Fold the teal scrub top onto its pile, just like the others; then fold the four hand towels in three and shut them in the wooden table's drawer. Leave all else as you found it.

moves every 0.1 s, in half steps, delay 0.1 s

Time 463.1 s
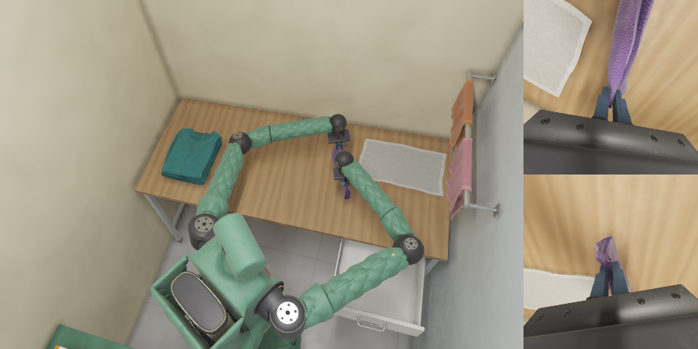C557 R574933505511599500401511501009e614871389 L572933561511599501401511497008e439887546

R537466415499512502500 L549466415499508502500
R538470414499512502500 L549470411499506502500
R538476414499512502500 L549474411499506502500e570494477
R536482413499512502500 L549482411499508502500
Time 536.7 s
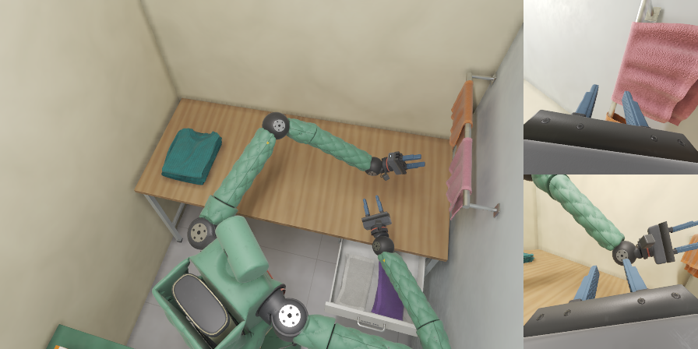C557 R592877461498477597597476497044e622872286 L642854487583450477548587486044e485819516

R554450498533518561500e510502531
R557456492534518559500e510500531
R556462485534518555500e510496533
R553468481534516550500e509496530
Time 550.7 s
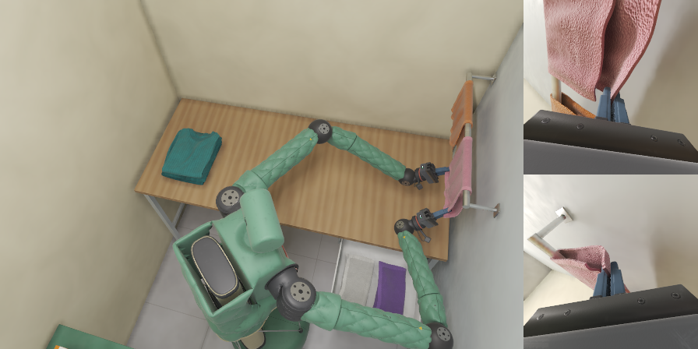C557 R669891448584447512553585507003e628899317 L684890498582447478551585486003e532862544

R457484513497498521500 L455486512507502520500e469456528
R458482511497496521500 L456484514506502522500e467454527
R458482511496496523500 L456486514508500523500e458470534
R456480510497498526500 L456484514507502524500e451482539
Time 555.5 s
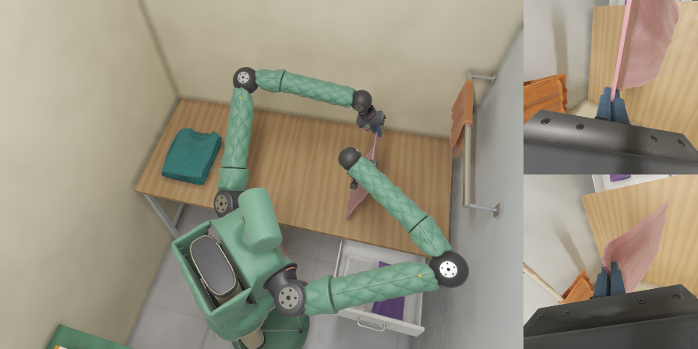C557 R587854469552585513415549519003e624817355 L602854523545588483418548531003e455799564

R500496496
hold
hold
hold
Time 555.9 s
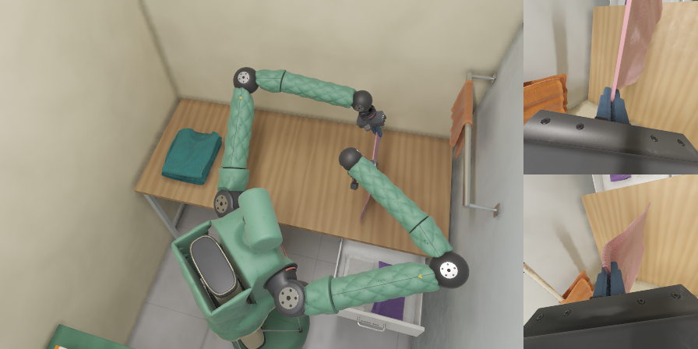C557 R587854469552585513415549519003e624817355 L602854523545588483418548531003e455799564

hold
hold
hold
hold
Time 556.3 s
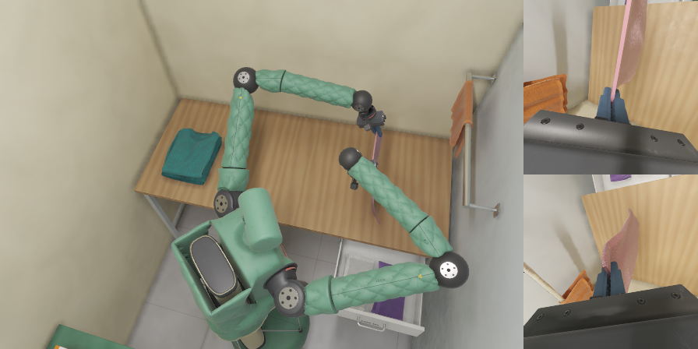C557 R587854469552585513415549519003e624817355 L602854522545588483418548531003e455799564

hold
hold
hold
hold
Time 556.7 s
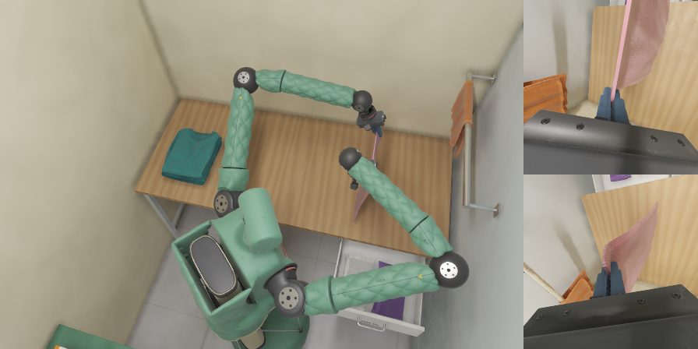C557 R587854469552585513415549519003e624817355 L602854523545588483418548531003e455799564

hold
hold
hold
hold
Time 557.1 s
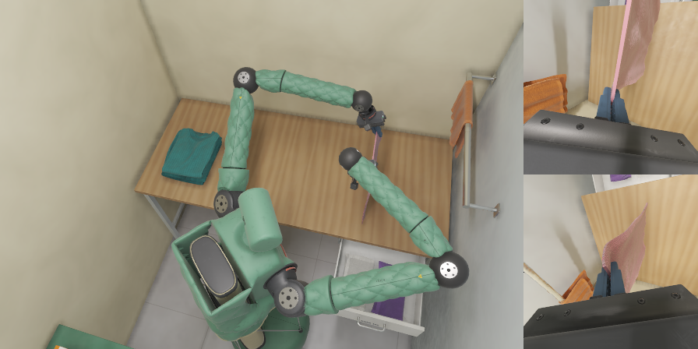C557 R587854469552585513415549519003e624817355 L602854523545588483418548531003e455799564

hold
hold
hold
hold
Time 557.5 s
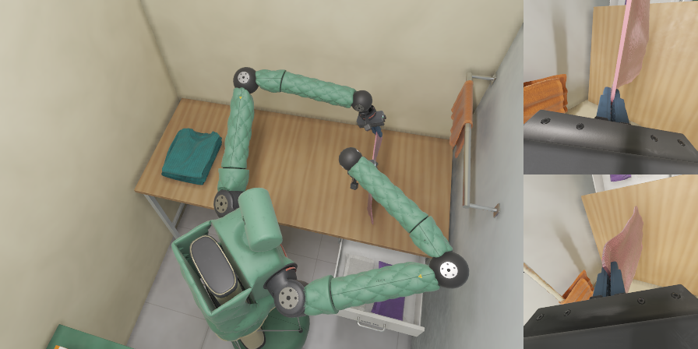C557 R587854469552585513415549519003e624817355 L602854523545588483418548531003e455799564

hold
hold
hold
hold
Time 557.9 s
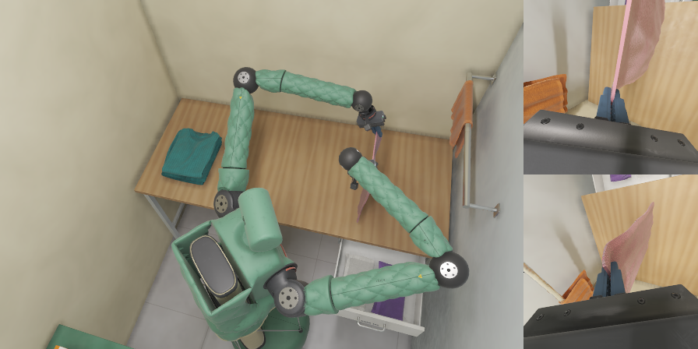C557 R587854469552585513415549519003e624817355 L602854523545588483418548531003e455799564

hold
hold
hold
hold
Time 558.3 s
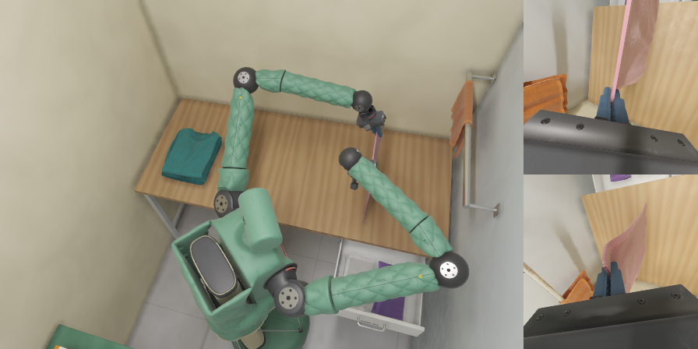C557 R587854469552585513415549519003e624817355 L602854523545588483418548531003e455799564

hold
hold
hold
hold
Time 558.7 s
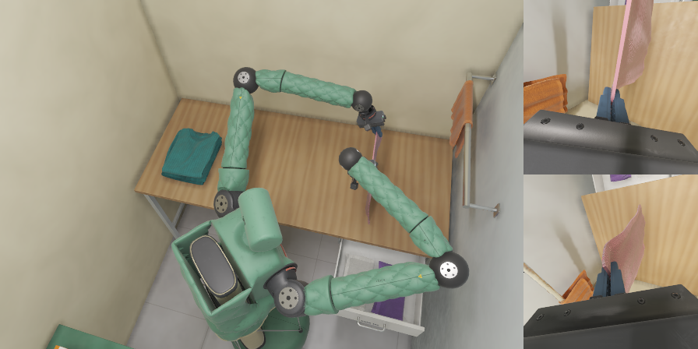C557 R587854469552585513415549519003e624817355 L602854523545588483418548531003e455799564

hold
hold
hold
hold
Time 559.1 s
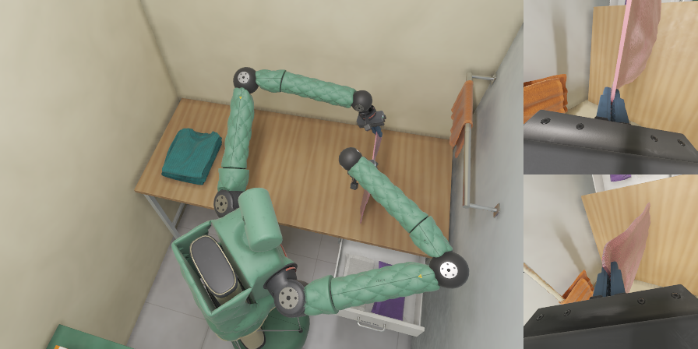C557 R587854469552585513415549519003e624817355 L602854523545588483418548531003e455799564

hold
hold
hold
hold
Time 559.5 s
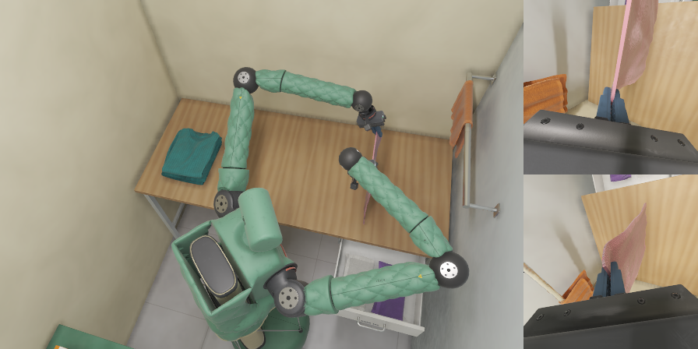C557 R587854469552585513415549519003e624817355 L602854523545588483418548531003e455799564

hold
hold
hold
hold
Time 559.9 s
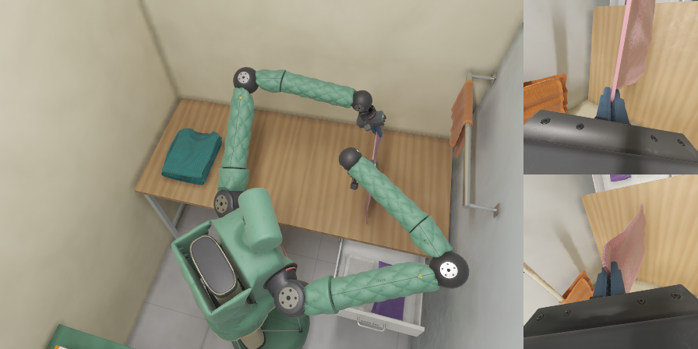C557 R587854469552585513415549519003e624817355 L602854523545588483418548531003e455799564

hold
hold
hold
hold
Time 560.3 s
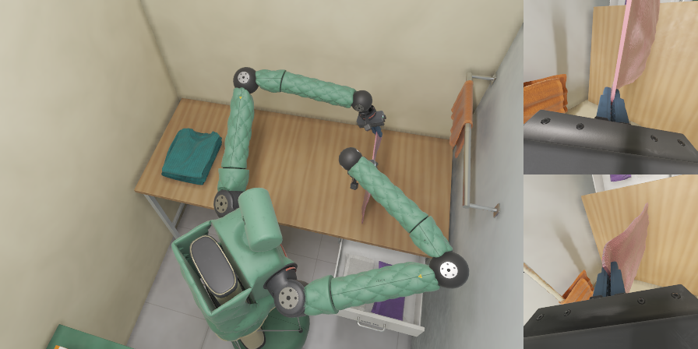C557 R587854469552585513415549519003e624817355 L602854523545588483418548531003e455799564

L499496497
R501498498e498498499 L501496498
R504496500e496488495 L504496500501498503500
R510494503501500503500e496488495 L510494503
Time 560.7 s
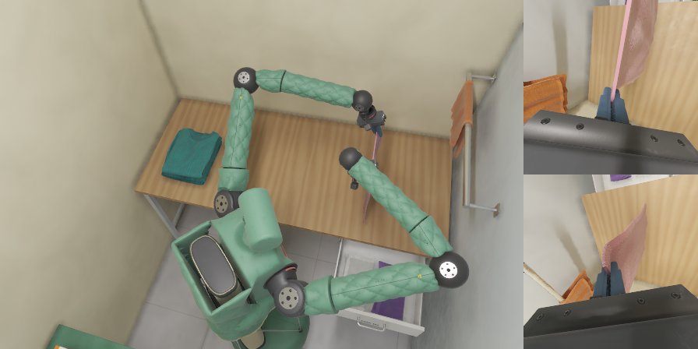C557 R588854469552585513415549519003e623815354 L603854523544588483417547531003e456799564

R516494504500500504500e496494498 L516492504503498504500
R521496507499502506500e500502500 L523494508
R526494510501502507500 L528494511502498505500
R532494517501502507500 L532496517503496506500
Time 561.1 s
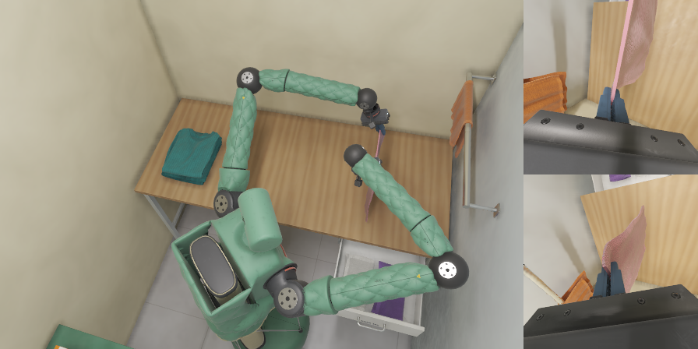C557 R594853472548587512413545519003e622813353 L609853526541590485415544530003e461798563

R537494520500504509500 L537494520503496506500
R539494521500504509500 L538494523503496506500
R538494523499504511500 L539494524502496508500e563502480
R537496525499504511500 L538494523504496509500e565500476
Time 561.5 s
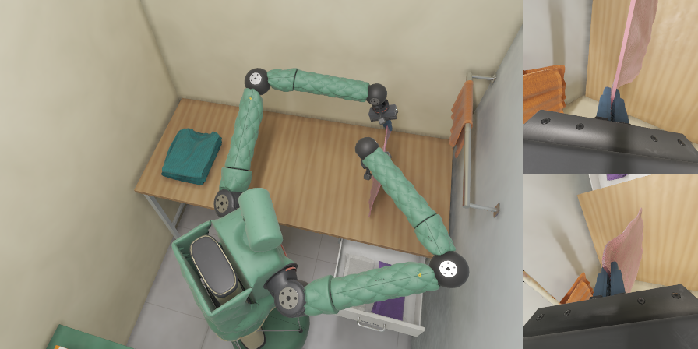C557 R602852478541591509410539521003e624816355 L617852532536592488412538528003e470798560

R537496525499504511500 L537494525504496509500e564504478
R534496525500504509500 L534496525503496506500e561510481
R529498525500502509500 L531496526503494506500
R527498526500502509500 L526498528502496508500
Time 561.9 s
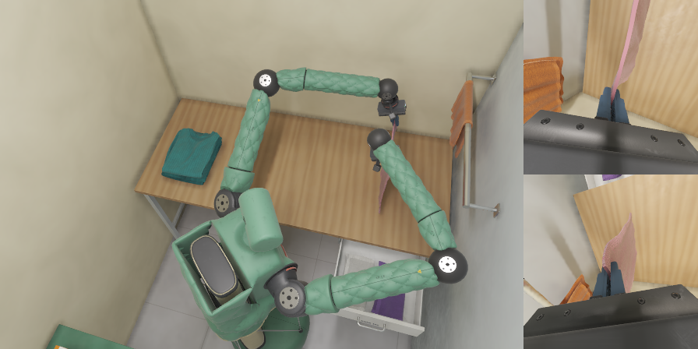C557 R610852484535594507408532523003e624819360 L625852539531595491409532526003e479797556

R526498528499504511500e501512535 L526500528504498509500
R525504530497504510500 L527502531503498506500
R525506530498504508500 L525506530503500506500
R524512531499504506500 L523510533503500506500
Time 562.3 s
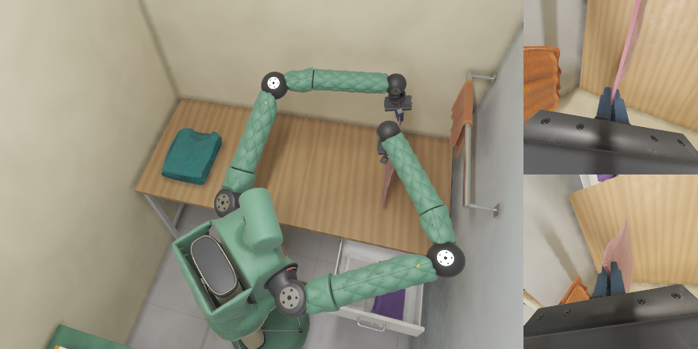C557 R615854492528596504407526525003e624820366 L631854546525596492407526526003e487799554

R522512530498504508500 L522512530503500506500e556524485
R516514525498504508500 L516514525503500506500e552522485
R509518521498504508500 L510516519502500505500e548524487
R501524514499502506500 L500522516503500504500
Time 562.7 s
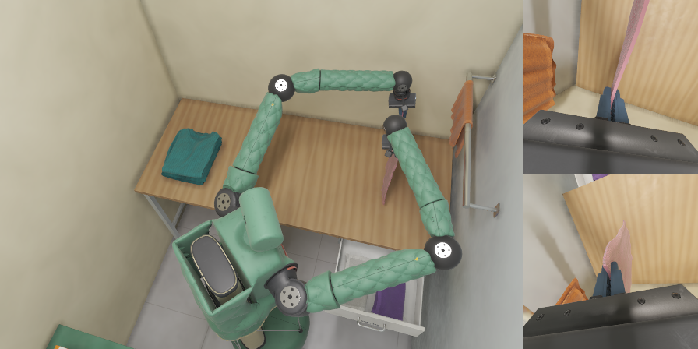C557 R619858498523597501406522527003e624823373 L634858552521598494406522527003e493802552

R489528512498502504500 L490528510
R474540511496502503500 L474540511
R458552511495500502500 L458552511
R445564513495500502500e502530538 L445564513e479530530
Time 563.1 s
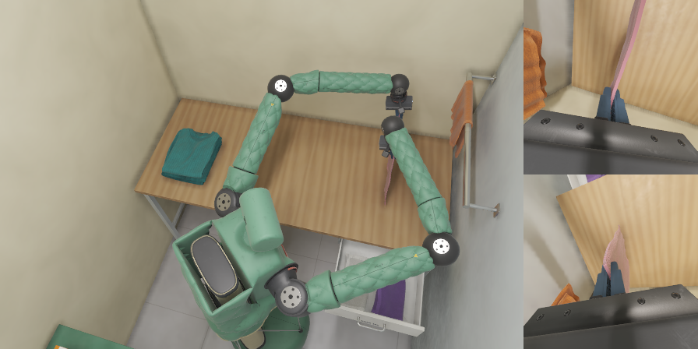C557 R614867500521598498406521527003e625827377 L629867554521598494406522527003e489805556

R438568514496500503500e500532541 L438570514e475528529
R436570513496500503500e501538544 L436568513499500502500e472538535
R436572513496500503500e500540546 L436570513e468562546
R438566514497500501500 L440568513500500500500e466564545
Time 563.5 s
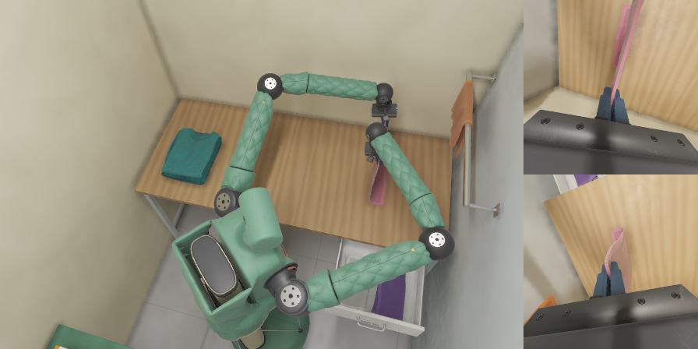C557 R600883504521598495406521527003e624832385 L615883558521598494406521527003e477811565

R439568515498500499500 L439568517499500497500e463554539
R436568517499500497500 L435566515499500497500e459542533
R431568517 L432566515499500497500e455546532
R431566514499500497500 L432564515499500497500e454570539
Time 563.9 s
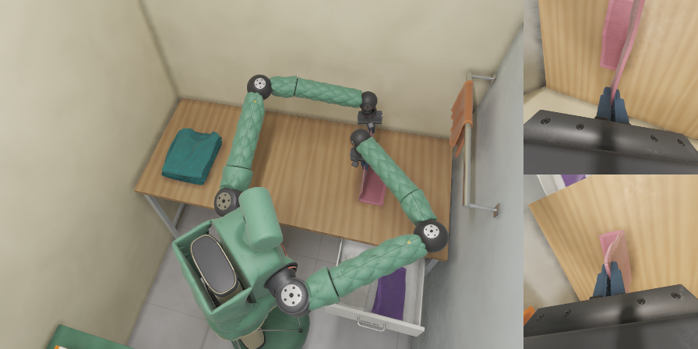C557 R584901508523597493406523526003e622838394 L600900562523597494407524527003e464820573

R438560514 L436560517e456570535
R444552515501500498500 L444554515498500499500
R450546512 L451546510
R459536507 L459536507501500498500
